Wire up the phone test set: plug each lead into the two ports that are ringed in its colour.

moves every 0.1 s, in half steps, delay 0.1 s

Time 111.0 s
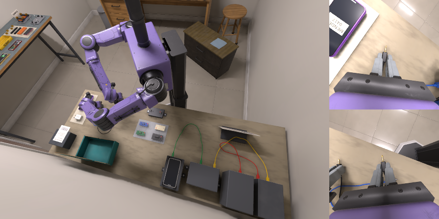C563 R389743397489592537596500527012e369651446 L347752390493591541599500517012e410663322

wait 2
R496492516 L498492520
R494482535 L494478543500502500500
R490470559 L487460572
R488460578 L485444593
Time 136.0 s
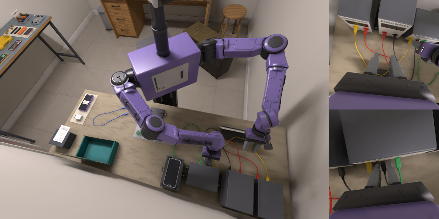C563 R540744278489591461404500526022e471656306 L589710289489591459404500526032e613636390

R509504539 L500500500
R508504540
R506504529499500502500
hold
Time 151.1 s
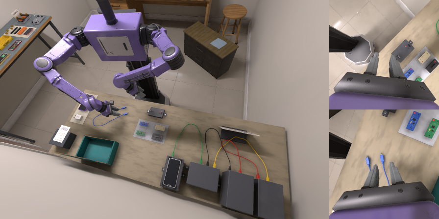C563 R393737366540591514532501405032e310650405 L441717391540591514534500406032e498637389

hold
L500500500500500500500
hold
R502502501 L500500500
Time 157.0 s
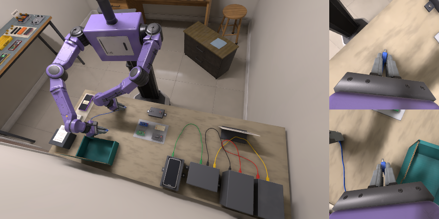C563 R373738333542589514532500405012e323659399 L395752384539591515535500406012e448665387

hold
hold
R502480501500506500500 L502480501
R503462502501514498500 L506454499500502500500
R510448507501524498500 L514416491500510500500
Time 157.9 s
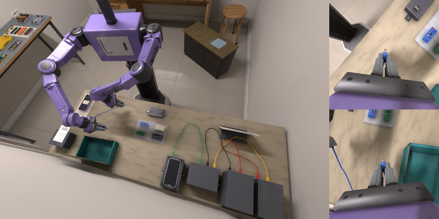C563 R376728335545589505511500401012e315653402 L399734381540591509522500403012e454653384

R522458514501544498500e468460521 L557434462501546498500
R523458516501544498500e474456518 L556440459500546497500
R521458515501544498500 L555444461498546499500
R520458517500544500500 L555444461498546499500
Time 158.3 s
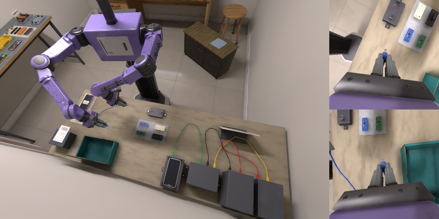C563 R380720338545589492481500402012e308645407 L410721374541591496492500400012e465638383

R521458515500544500500 L554444463500546500500
R521458515502544501500 L555444461501546498500
R521458515502544501500 L554444463501546498500
R520460517502546501500 L554444463498546499500
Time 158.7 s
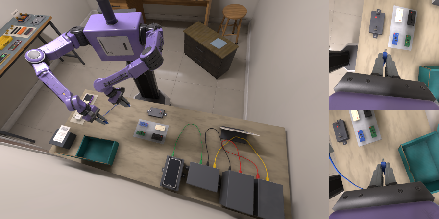C563 R383714340541589482459500409012e306639409 L418713368539591486468500405012e472631385

R520460517500546500500 L554444463498546499500
R520460517500546500500 L554444463500546500500
R518458516500544500500 L554446463501546498500
R518458516500544500500 L552446461500546500500
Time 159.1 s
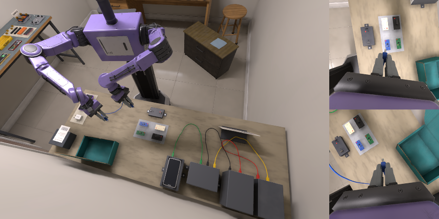C563 R387706343534589470434500425012e308629411 L429702361533591475440500420012e487622390

R518458516500544500500 L551446463498546499500
R518458516500546500500 L551444463498546499500
R517460517500546500500 L552444466498546499500
R517458517500544500500 L551444463500546500500
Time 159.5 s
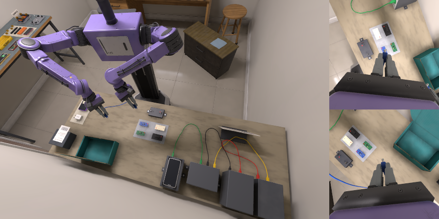C563 R390699346525589462416500445012e312621412 L438693354525591466420499439012e500617398

R517458517500544500500 L551444463500546500500
R517458517500544500500 L551444463500546500500
R517460517500546500500 L552444466500546500500
R518460520500544500500 L550444465498546499500
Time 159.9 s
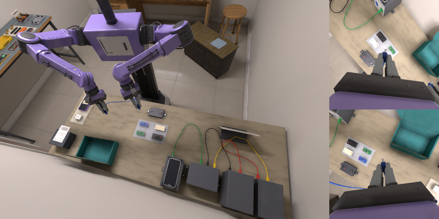C563 R392693348516589457406500466012e316615412 L445684348516591461408499460012e509617404

R518458520500544500500 L552444466498546499500
R518458520502544501500 L552446466498546499500
R516460519502544501500e550462509 L551446467500546500500
R516460519500542500500 L549446466500544500500
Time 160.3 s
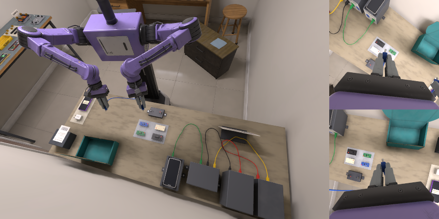C563 R395686352504589455400500492012e322609413 L454675343505591458401499487012e520619412

R516462519500540500500 L546448467500542500500
R514468515500534500500 L538458475498534499500
R509478511500526500500 L527468483498526499500
R504488505500514500500 L514482491
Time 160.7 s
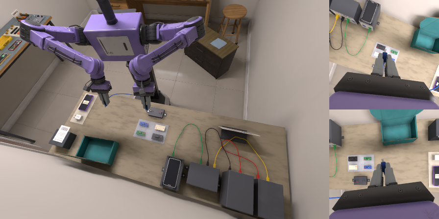C563 R398679355493589455401500514012e330604415 L462666338495591458401499510012e525622417

hold
L498498499501502498500
hold
L500500500
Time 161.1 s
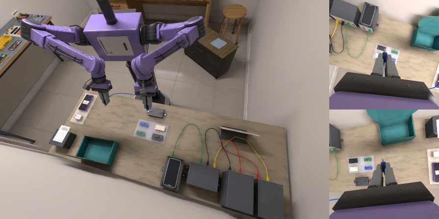C563 R398678355492589456402500518012e332603415 L463665337494591458401500515012e526622418

hold
B500500501
B500500508
B500500520
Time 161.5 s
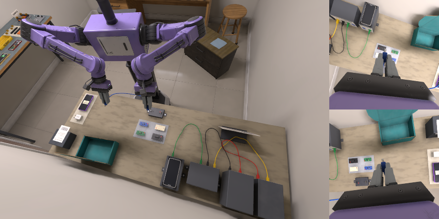C563 R399678355492589456402500518012e332603415 L464665337494591458401500514012e527622419

R502498501 B500500536
L503500502 B500500550
R506498502 L506500502 B500500562
R506500502 L506500505 B500500570
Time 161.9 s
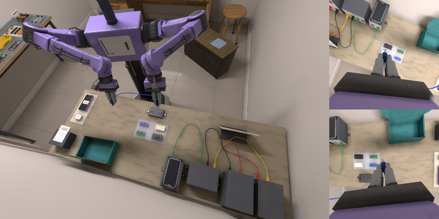C563 R412678355497589455400500507012e338603409 L479665343499591458400500504012e531622429

B500500575
B500500576
B500500575
B500500570
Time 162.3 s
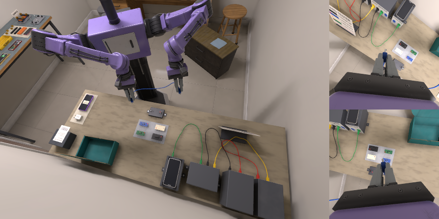C563 R439678358506589455401500486012e354603395 L507665361507591458402500482012e539622456

B500500562
B500500552
B500500539
L497498498 B500500525
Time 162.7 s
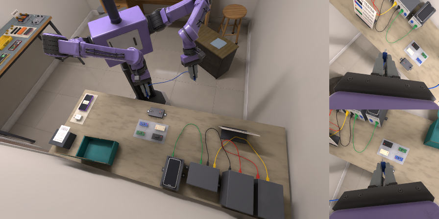C563 R461678365514589457405500468012e373603385 L527665381515591460406500465012e541622483

L495500496 B501500510
R495500496 L495500494 B508500501
R495500496 L496500495 B519500498
B532500499
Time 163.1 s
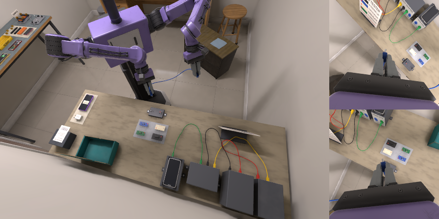C563 R463678364515589457406500466012e376603381 L528664381516590460407500463012e542622482

B544500500
B554500501
B561500501
B565500501
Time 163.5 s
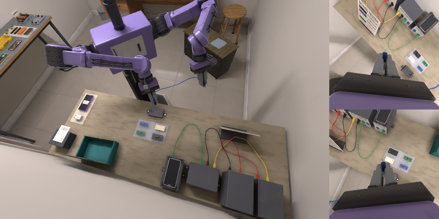C563 R471678347515589457406500466012e382602368 L536665364516591461407500463012e548622469

B567500500
B566500500
B562500500
B555500501
